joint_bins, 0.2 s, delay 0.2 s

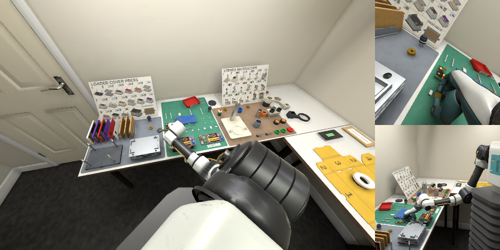R joints 9 14 80 -3 -52 39, 504 -372 776, 10 9 -99, 84 -55 3, 5, tips 17 32 106, 18 59 108, 6 43 74, -10 40 66, -21 39 60. Torso joints 405. Base. Head -47 49. Camera 49 -60 1505, 45 -48 -76, -73 -69 1

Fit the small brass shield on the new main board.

128 128 132 128 124 128 4 128 128 128 128 128 128 128 128 127 128 128 127 128 128 127 128 128 128 128 128 128
